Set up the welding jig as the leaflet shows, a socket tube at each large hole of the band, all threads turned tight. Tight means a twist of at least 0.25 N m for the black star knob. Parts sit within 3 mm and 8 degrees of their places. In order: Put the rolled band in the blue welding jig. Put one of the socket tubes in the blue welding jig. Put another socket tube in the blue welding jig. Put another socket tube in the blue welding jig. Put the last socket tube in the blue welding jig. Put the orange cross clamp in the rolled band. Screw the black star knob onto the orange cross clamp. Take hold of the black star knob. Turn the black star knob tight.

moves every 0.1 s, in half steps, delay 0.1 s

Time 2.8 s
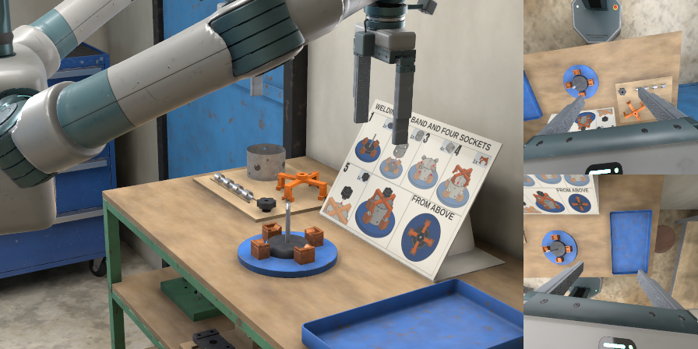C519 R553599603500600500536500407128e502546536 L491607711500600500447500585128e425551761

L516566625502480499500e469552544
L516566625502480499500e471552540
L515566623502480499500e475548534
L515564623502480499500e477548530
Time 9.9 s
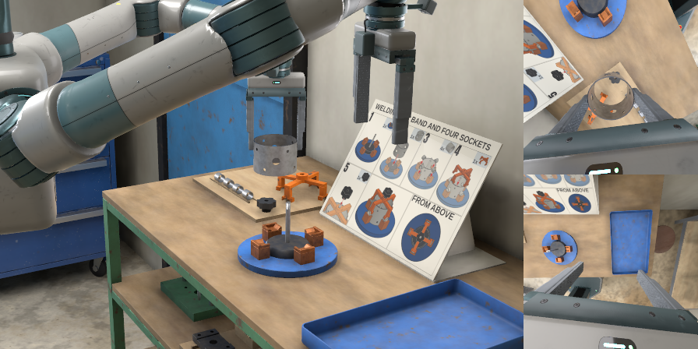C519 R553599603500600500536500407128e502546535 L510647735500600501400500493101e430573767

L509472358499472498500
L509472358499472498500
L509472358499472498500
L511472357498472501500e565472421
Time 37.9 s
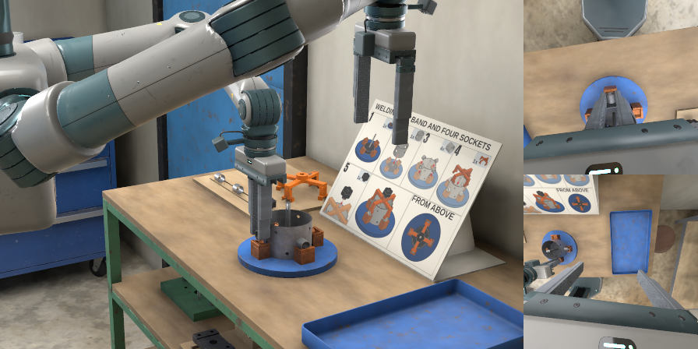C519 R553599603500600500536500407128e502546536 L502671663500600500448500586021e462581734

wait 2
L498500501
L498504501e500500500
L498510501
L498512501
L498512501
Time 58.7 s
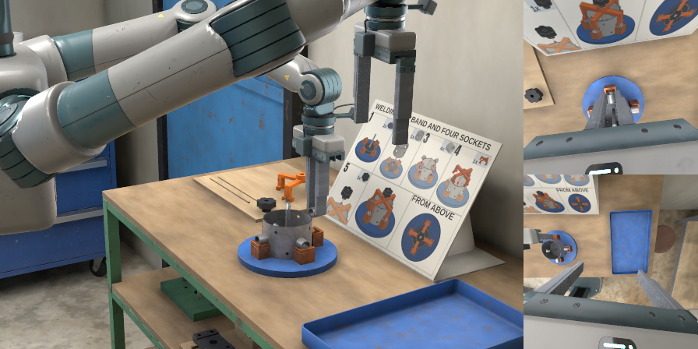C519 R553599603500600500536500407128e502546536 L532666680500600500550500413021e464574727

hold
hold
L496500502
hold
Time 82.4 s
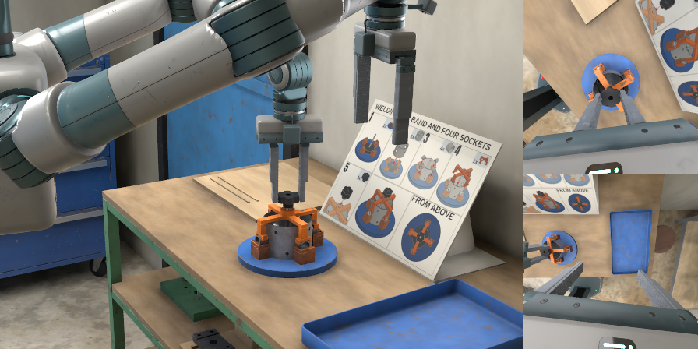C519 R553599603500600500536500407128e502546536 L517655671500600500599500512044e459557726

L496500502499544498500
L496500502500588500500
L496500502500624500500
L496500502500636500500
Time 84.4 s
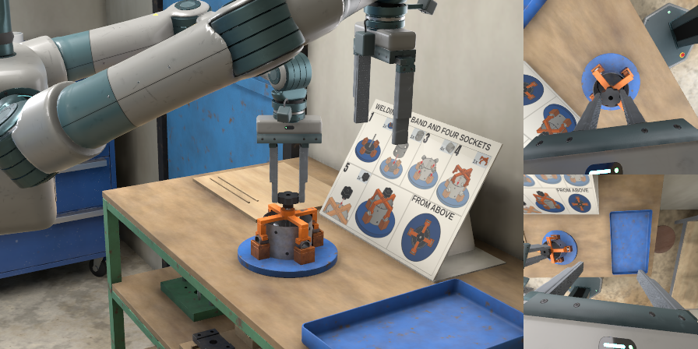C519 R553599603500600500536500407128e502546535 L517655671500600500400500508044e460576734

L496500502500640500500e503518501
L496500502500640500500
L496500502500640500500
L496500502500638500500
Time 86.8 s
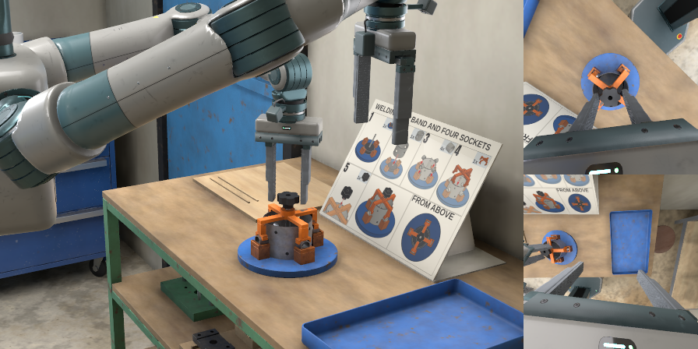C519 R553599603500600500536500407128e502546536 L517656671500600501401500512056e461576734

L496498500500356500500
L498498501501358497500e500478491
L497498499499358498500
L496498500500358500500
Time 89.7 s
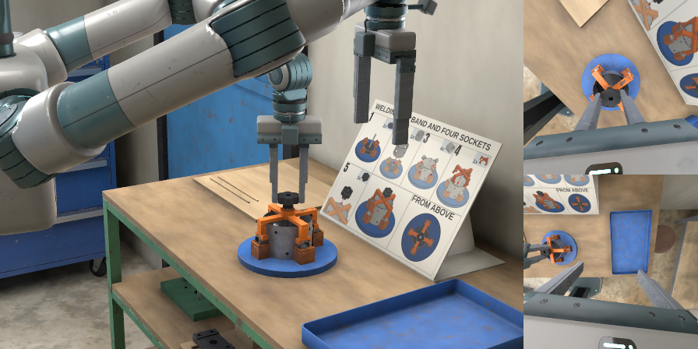C519 R554599603500600500536500407128e502546536 L517656671500600500600500493044e459559727

L496498500500640500500
L496498500500642500500e505534513
L496498500500642500500
L496498500500642500500
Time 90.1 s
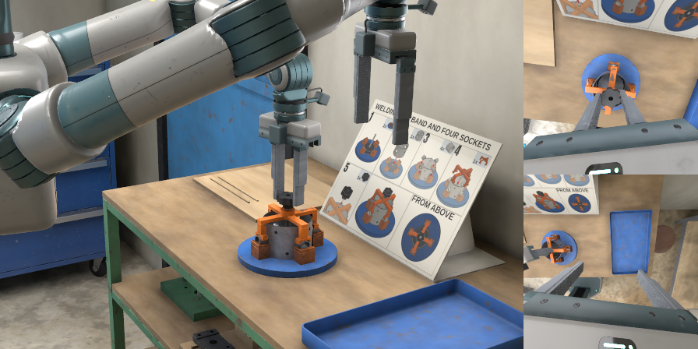C519 R554599603500600500536500407128e502546535 L517656671500600500566500424044e460564730

L494498501500642500500
L495498503498642501500
L495498503500642500500
L495498503500642500500e505526504
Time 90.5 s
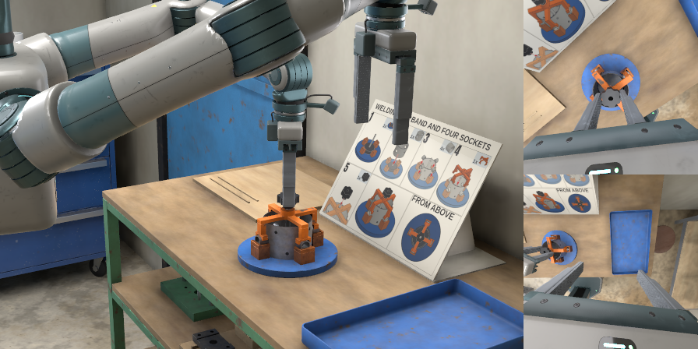C519 R554599603500600500536500407128e502546535 L517656671500600500491500400044e460569732

L495498503500642500500
L495498503500642500500
L495498503500642500500
L495498503500642500500
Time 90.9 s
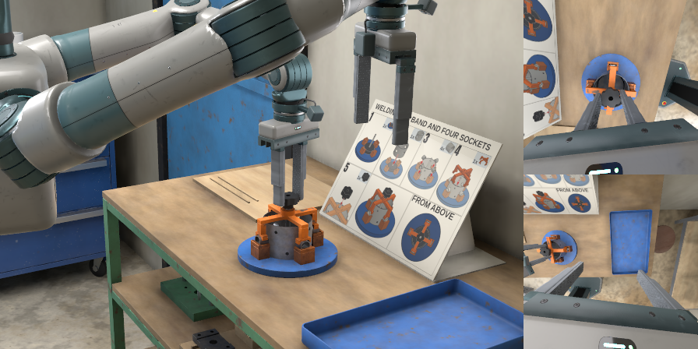C519 R554599603500600500536500407128e502546535 L517656671500600500428500430044e460573734

L496498505501642502500
L496498505501642502500e503518501
L497498504500642500500
L497498504500640500500
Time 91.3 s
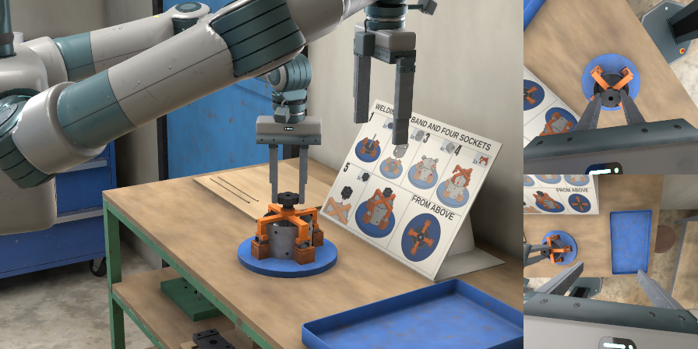C519 R554599603500600500536500407128e502546536 L517656671500600500401500514044e461577735

L497498504500640500500
L497498504500640500500
L497498504500642500500
L497498504500642500500e504514498
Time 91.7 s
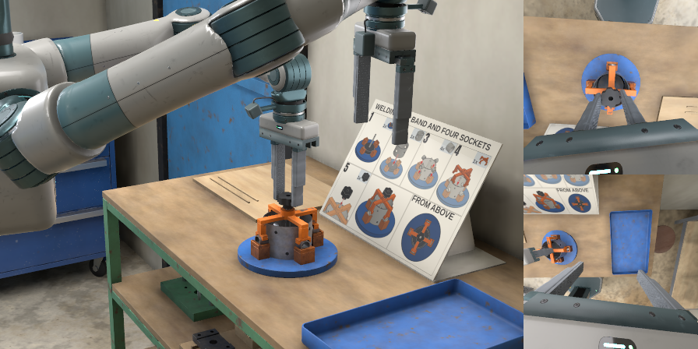C519 R553599603500600500536500407128e502546536 L517656671500600500441500581044e461580735

L497498504500642500500
L497498504500620500500
L499498503500580500500
L498498501500542500512
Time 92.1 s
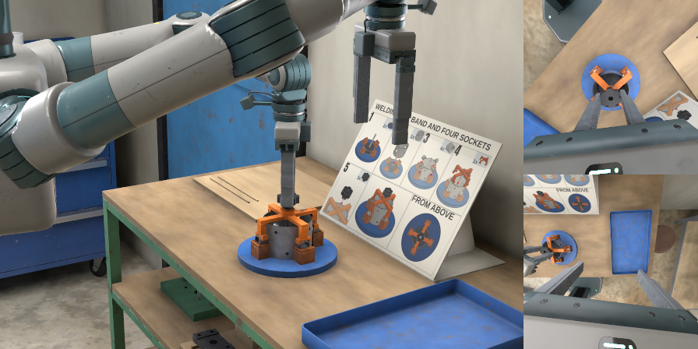C519 R553599603500600500536500407128e502546536 L516656671500600500515500599044e461582736

hold
hold
L496498500
L496498500500476500500
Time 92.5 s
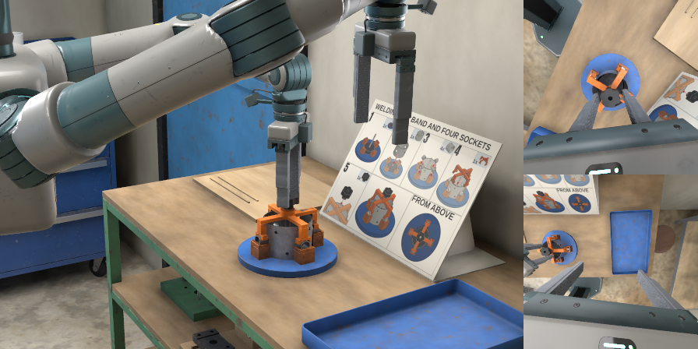C519 R553599603500600500536500407128e502546536 L517656671500600500533500594056e461582736

L496498502500432500500
L496498502500392500500
L498498501500368500500e500484496
L498498501500360500500
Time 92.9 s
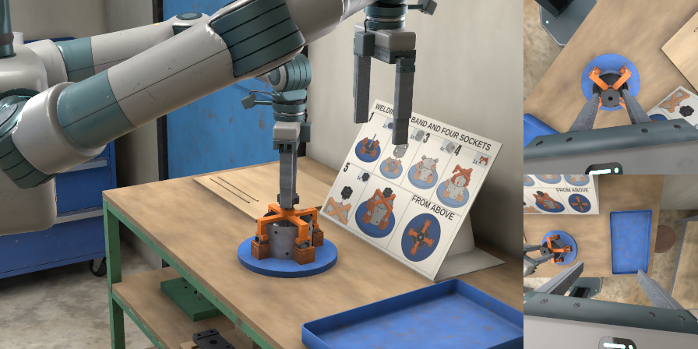C519 R553599603500600500536500407128e502546536 L517656671500600500505500600056e461582736

L498498501502356499500
L496496502502356499500
L496498502500356500500
L496498502499358498500
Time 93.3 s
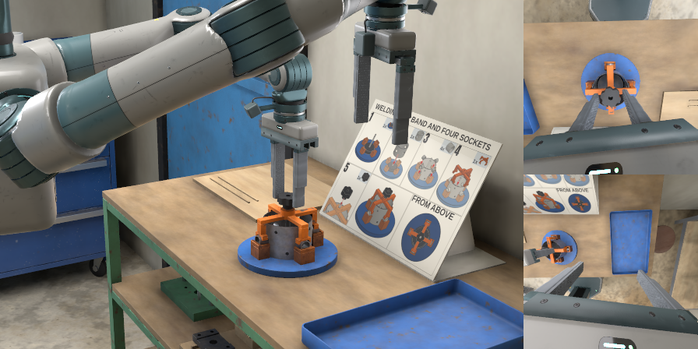C519 R553599603500600500536500407128e502546535 L517656671500600501431499573056e461579735

L496498502499358498500e500486496
L496496502500358500500
L497498499500356500500
L497498499500356500500
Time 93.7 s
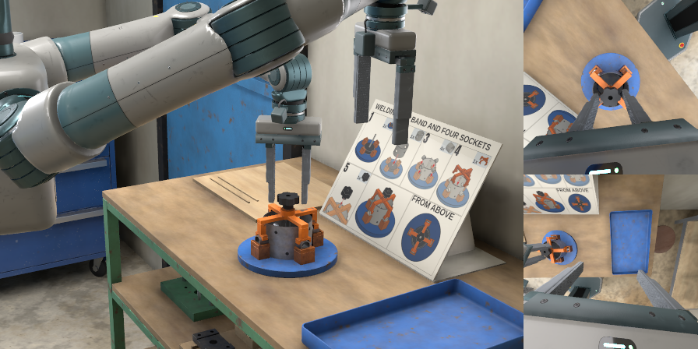C519 R553599603500600500536500407128e502546536 L517656671500600501400500500056e460576734

L497498499500356500500e500480491
L496498502499358498500
L496498502499358498500
L496498502500358500500
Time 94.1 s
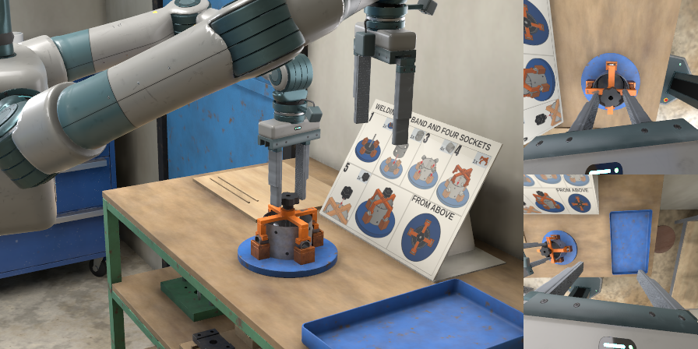C519 R554599603500600500536500407128e502546536 L517656671499600500432500427056e460572733

L498496501500356500500
L498498501500356500500e502476486
L497498499500356500500
L496498502500358500500
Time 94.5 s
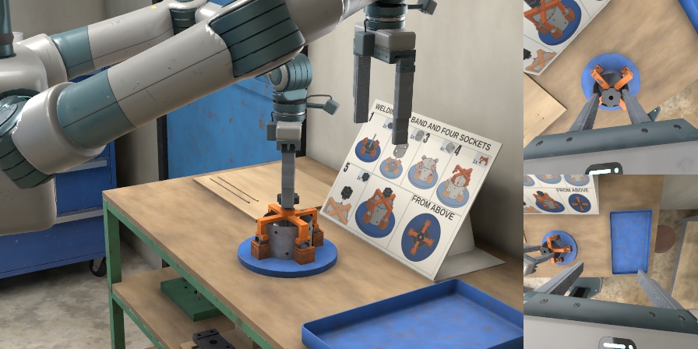C519 R553599603500600500536500407128e502546536 L517656671499600500506500400056e460569732

L496498500500358500500
L496498502500358500500
L498498501500356500500
L498498501500356500500e500468478
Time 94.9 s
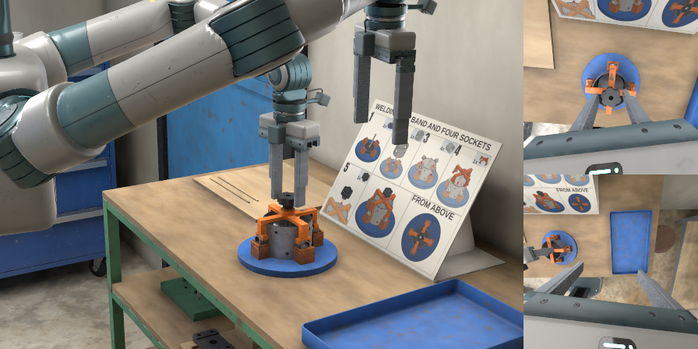C519 R553599603500600500536500407128e502546536 L516656671500600499577500436056e459564730

L498498501500358500500
L498496501502382499500
L496496502500424500500
hold
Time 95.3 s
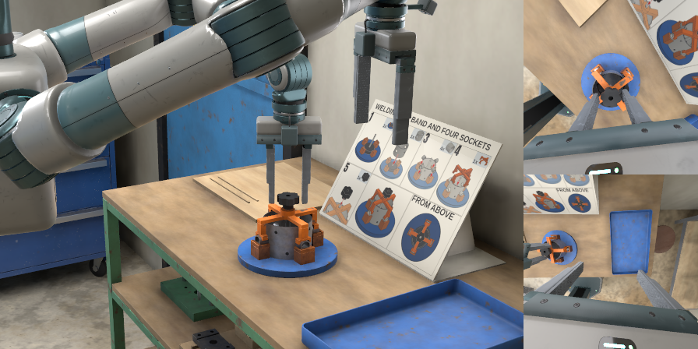C519 R553599603500600500536500407128e502546536 L517656671500600499600500501056e459558727

hold
hold
hold
L498498501500500500460
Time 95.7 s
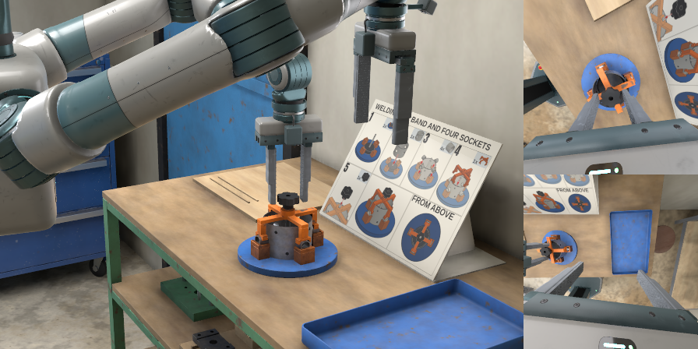C519 R553599603500600500536500407128e502546536 L517656671500600499597500525056e459557727

L498498501500500500460
L498498501500500500460
L498498501500502500490
L498498501500508500490
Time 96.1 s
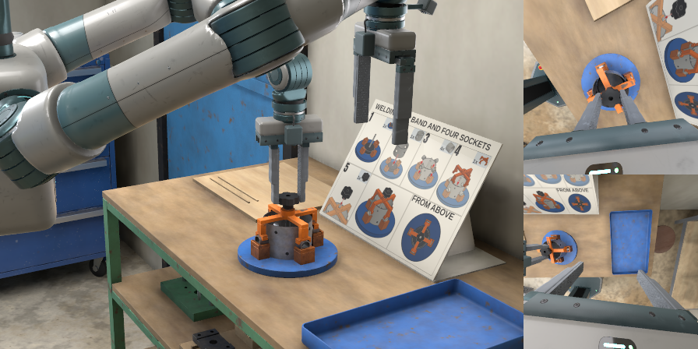C519 R553599603500600500536500407128e502546536 L517656671500600499597500525044e459557726

L497498499500546500490
L497500499500588500500
L496500500500622500500
L496500500500636500500
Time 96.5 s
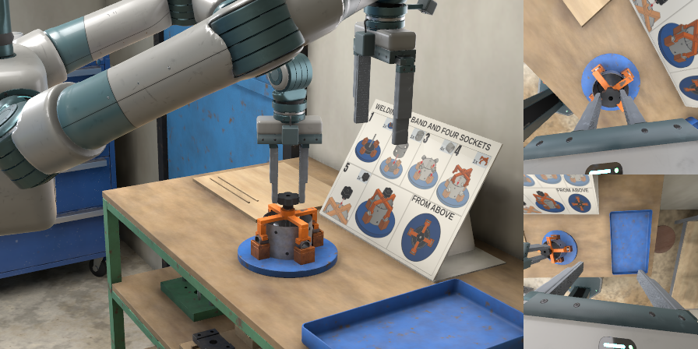C519 R553599603500600500536500407128e502546536 L517656671500600500600500496044e459559727

L496500500500642500500
L496500500500644500500
L496500500500644500500e506534511
L496500500500644500500
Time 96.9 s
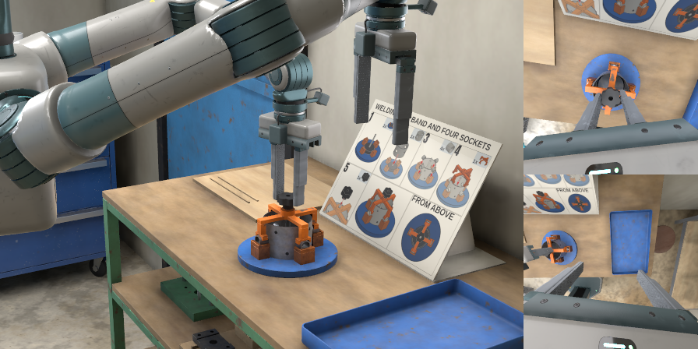C519 R554599603500600500536500407128e502546536 L517656671500600500567500426044e460564730

L496500500500642500500
L496500500500642500500
L496500502500642500500
L495500503500644500500e504528507
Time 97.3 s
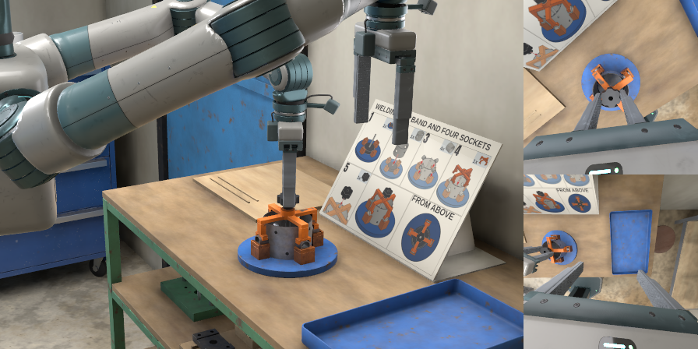C519 R554599603500600500536500407128e502546535 L517656671500600500492500400044e460569732

L495500503500644500500
L495500503500642500500
L495500503500642500500
L495500503500642500500
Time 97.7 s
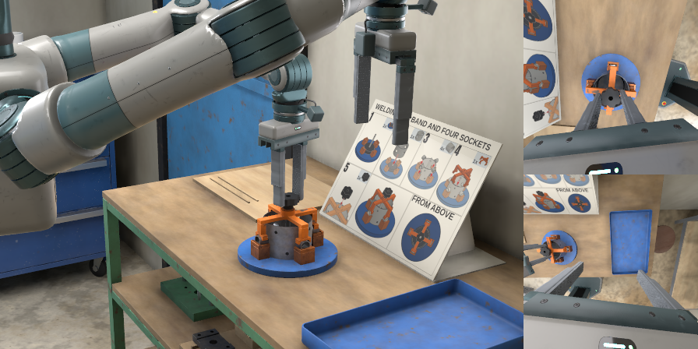C519 R554599602500600500536500407128e502546535 L517656671500600500422500437044e460573733

L496500502500642500500e504522503
L496500502501642502500
L497500504501642502500
L497500504500644500500
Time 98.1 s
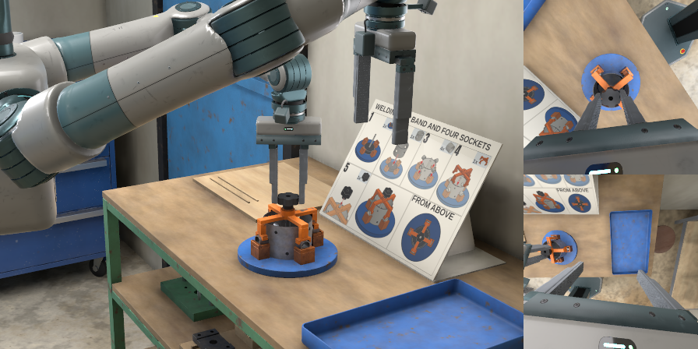C519 R553599603500600500536500407128e502546536 L517656671500600500401500513044e461576734

L497500504500644500500
L497500504500642500500
L497500504500642500500e504514498
L497500504500642500500
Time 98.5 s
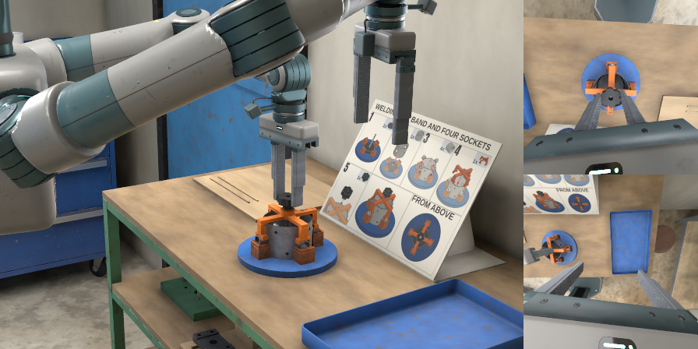C519 R553599603500600500536500407128e502546536 L517656671500600500441500581044e461580735

L497500504500642500500
L499500503502636499500
L499500503502602499500
L498498501500562500512
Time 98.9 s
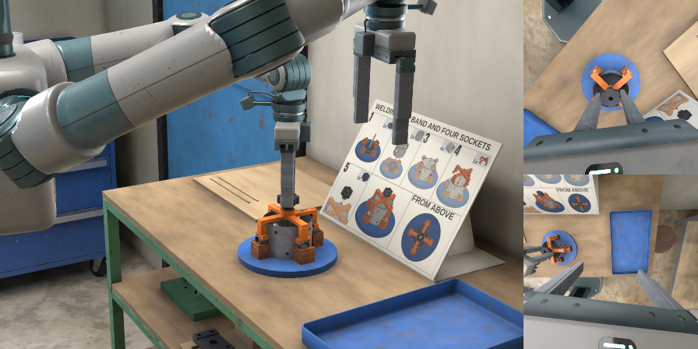C519 R553599603500600500536500407128e502546536 L516656671500600500516500599044e461582736

hold
hold
hold
L496498502502492499500
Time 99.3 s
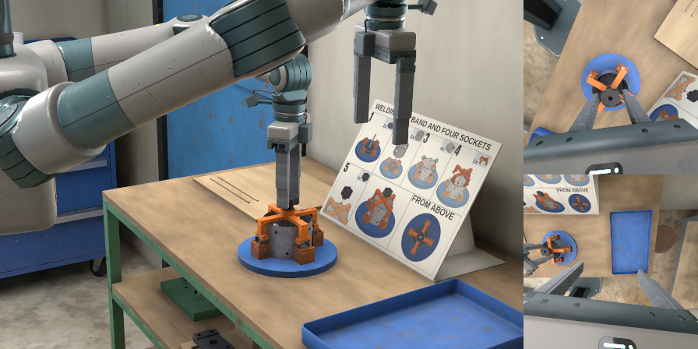C519 R554599603500600500536500407128e502546536 L517656671500600500534500594056e461583736

L496498502502456499500
L496498502500412500500
L498498501500378500500e502490495
L498498501500362500500
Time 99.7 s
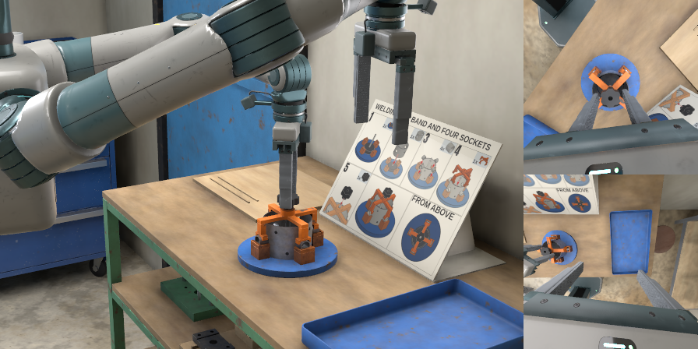C519 R553599603500600500536500407128e502546536 L517656671500600500506500600056e461582736

L498498501500358500500
L496498502500358500500
L496498502499358498500e500484496
L496498502499358498500
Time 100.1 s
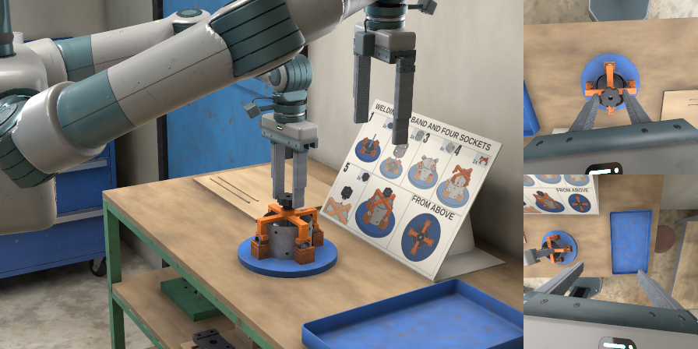C519 R553599603500600500536500407128e502546536 L517656671500600500433499574056e461580735

L496498500500358500500
L496498500500358500500
L498498501500358500500
L498498501500358500500e501484493
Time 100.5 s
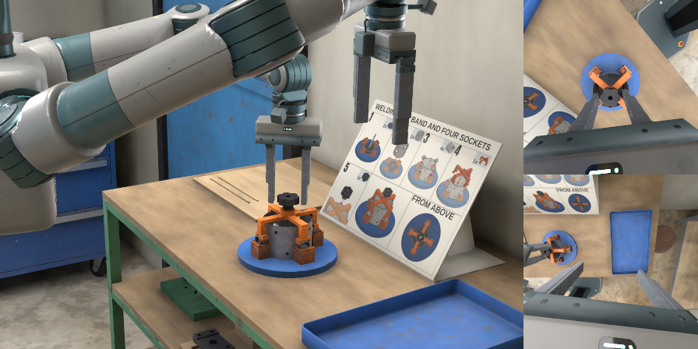C519 R553599603500600500536500407128e502546536 L516656671500600500400500502056e461577734

L498498501500358500500
L496498500500358500500
L496498502499358498500
L496498500499358498500
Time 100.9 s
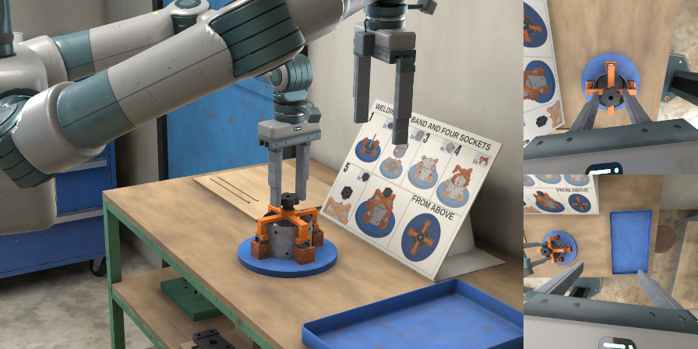C519 R553599603500600500536500407128e502546536 L517656671499600500430500429056e461574733

L496498502500358500500e501476488
L498498501500358500500
L498496501500358500500
L497498499500358500500
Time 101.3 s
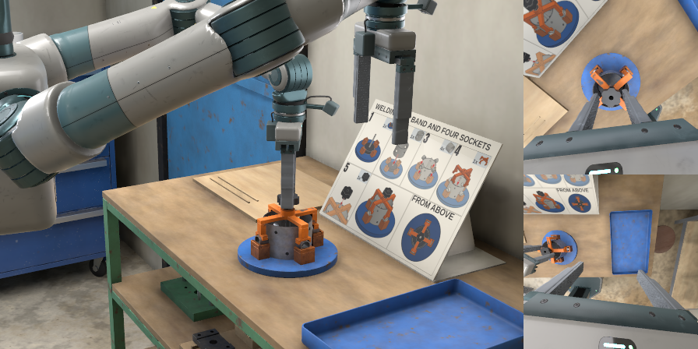C519 R553599603500600500536500407128e502546536 L517656671500600500503500400056e460570733

L496498502500358500500
L498498501500358500500
L496498502500358500500
L498496501500358500500e501468479
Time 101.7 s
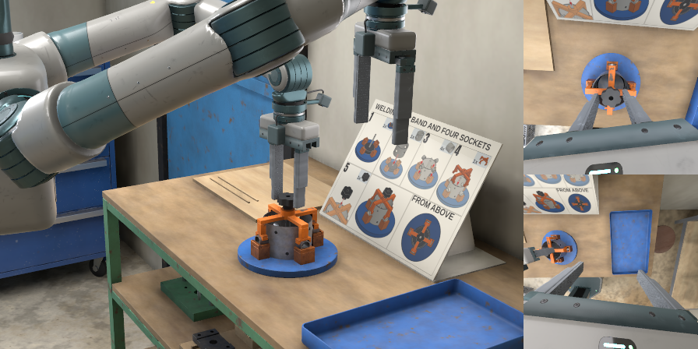C519 R553599603500600500536500407128e502546536 L517656671500600499574500433056e460566731

L496498502500358500500
L498498501500364500500
L498498501500402500500
L496498502500446500500
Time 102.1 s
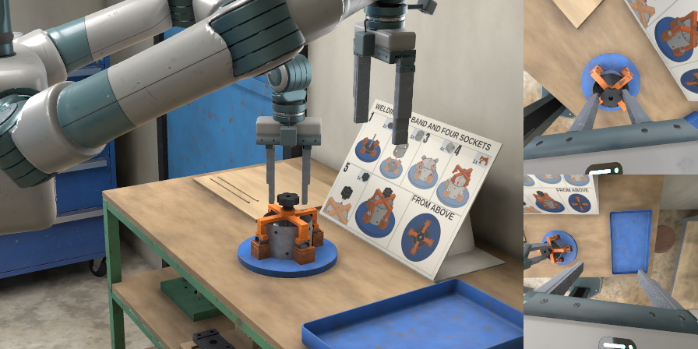C519 R553599603500600500536500407128e502546535 L517656671500600499600500506056e459560728

L496498502
hold
hold
hold
L498498501500500500460
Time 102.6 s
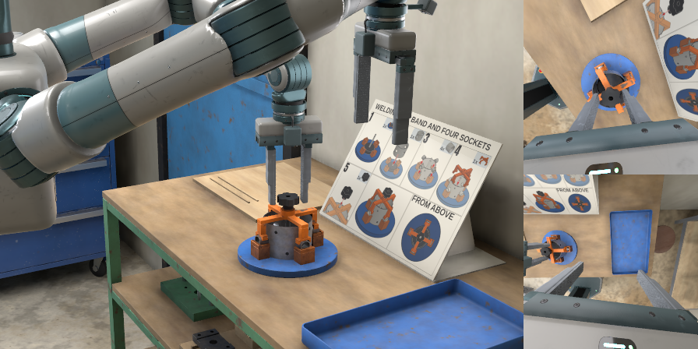C519 R553599603500600500536500407128e502546536 L517656671500600500598500521056e459558727

L498498501500500500460
L496498502500500500460
L496498502500500500490
L496498502500524500490
L496498502500568500490
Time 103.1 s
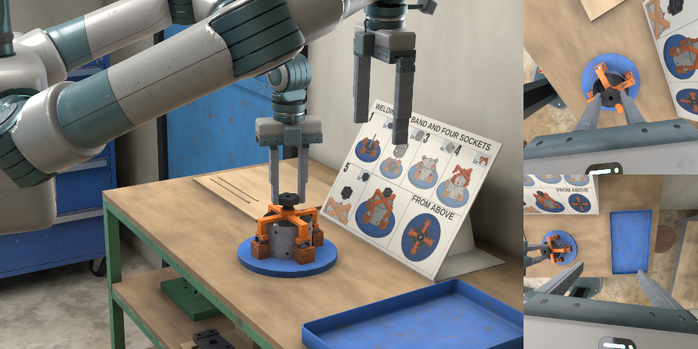C519 R553599603500600500536500407128e502546536 L517656671500600500598500520044e459558727

L496498502500608500500
L496498502500630500500
L496498502500638500500
L496498502500640500500
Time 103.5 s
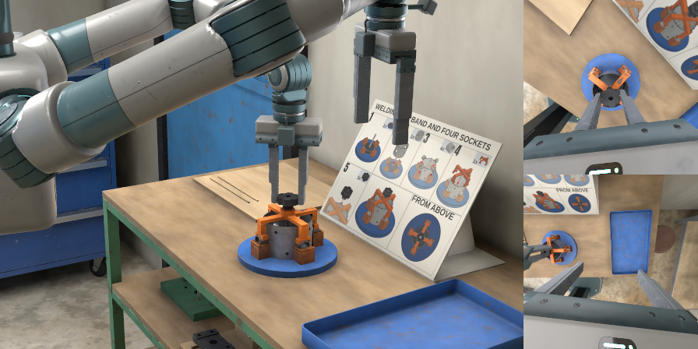C519 R554599603500600500536500407128e502546535 L517656671500600500596500473044e459562729

L496498500500642500500
L496498502500642500500e505530506
L496498502500642500500
L496498502500642500500
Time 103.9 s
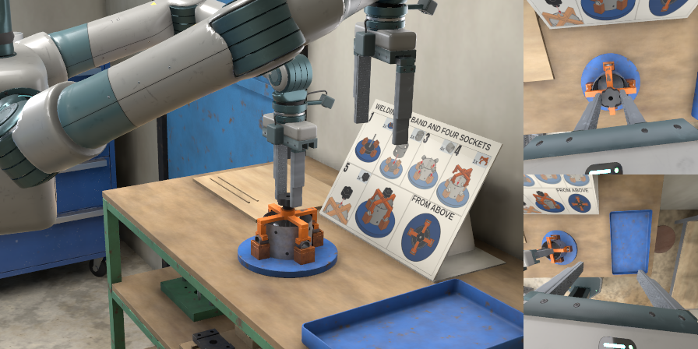C519 R554599603500600500536500407128e502546535 L517656671500600500547500412044e460567732

L496498502500642500500
L496498502500642500500
L496498502500640500500
L496498502500640500500e504522503
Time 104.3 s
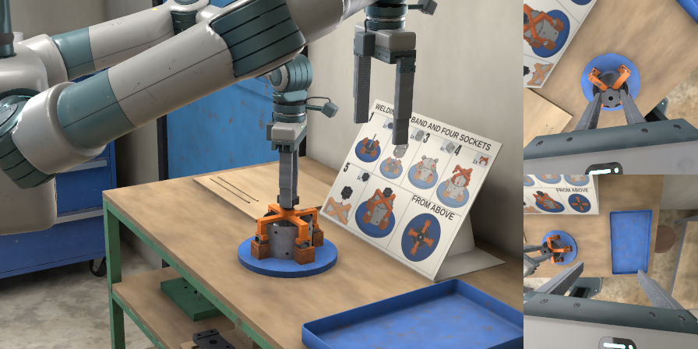C519 R554599603500600500536500407128e502546535 L517656671500600500469500405044e460572733

L496498502500642500500
L496498502500642500500
L496498502500642500500
L496498502500642500500
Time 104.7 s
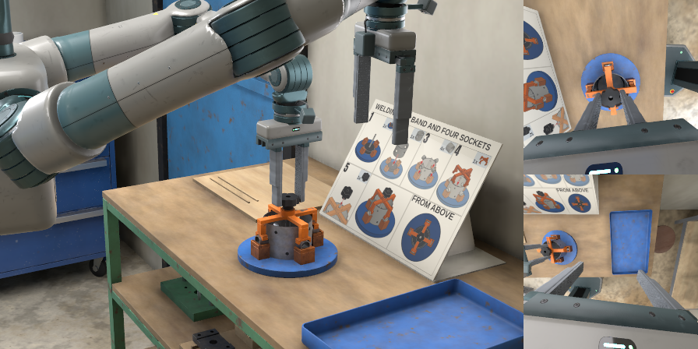C519 R553599603500600500536500407128e502546536 L517656671500600500410500456044e461575734

L496498502500642500500
L496498502500642500500e503516501
L497498504500642500500
L497498504500642500500
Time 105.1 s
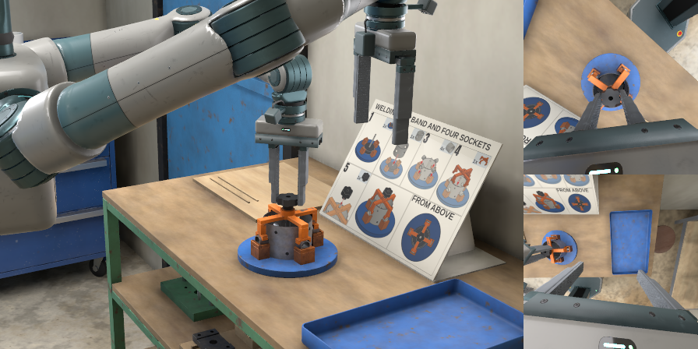C519 R553599603500600500536500407128e502546536 L517656671500600500406500535044e461579735

L497498504500642500500
L497498504500640500500
L496498502500640500500
L498498501500642500500e502512499
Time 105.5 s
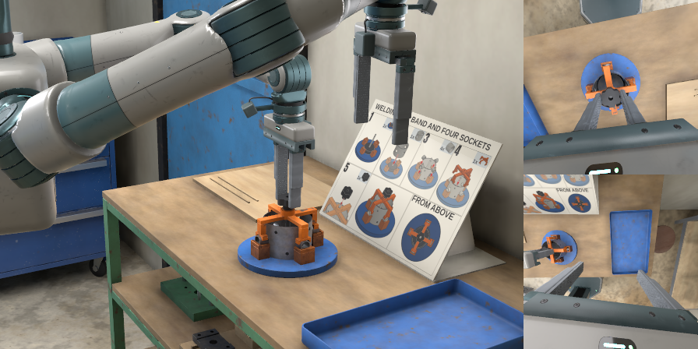C519 R553599603500600500536500407128e502546536 L517657671500600500460500592044e461581735

L498498501500620500500
L498498501500582500500
L498498501500542500512
hold
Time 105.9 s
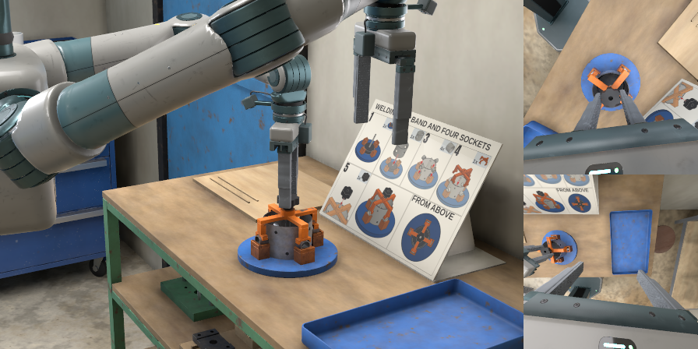C519 R553599603500600500536500407128e502546536 L517657671500600500528500596044e461582736

hold
hold
L496498502500476500500
L496498502500432500500
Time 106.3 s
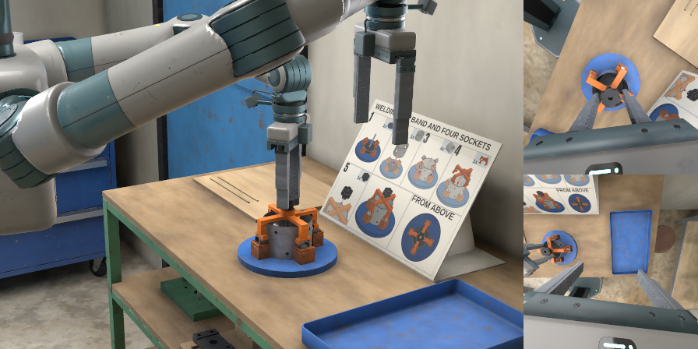C519 R554599603500600500536500407128e502546536 L517657671500600500535500594056e461583736

L496498502500390500500
L496498502500366500500
L498498501500360500500e502490495
L496498502500358500500
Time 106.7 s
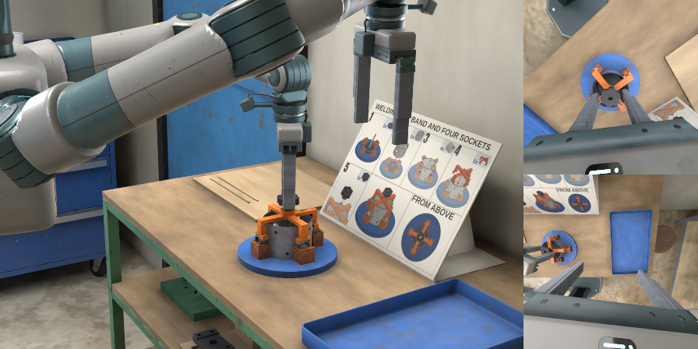C519 R553599603500600500536500407128e502546536 L517657671500600500487500599056e461582735

L496498502500358500500
L496498500499356498500
L497498499499356498500e503486492
L498498501500356500500
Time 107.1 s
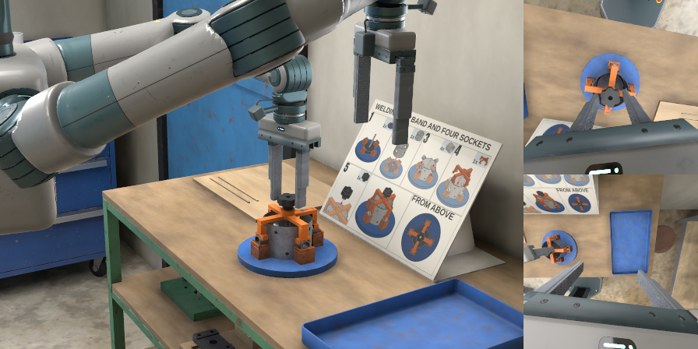C519 R553599603500600500536500407128e502546535 L517657671500600501419500559056e461580735

L496498502500356500500
L498496501500358500500
L496498502500358500500e501482493
L496498502500358500500
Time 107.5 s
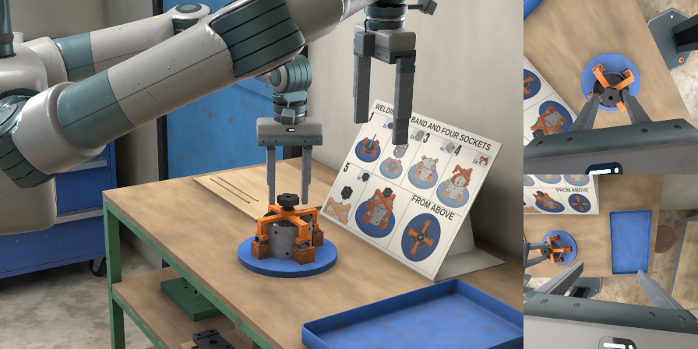C519 R553599603500600500536500407128e502546536 L517657671500600500402500481056e461577734

L496498500500356500500
L497498499501356497500
L497498499501356497500
L496498502500358500500e500480491
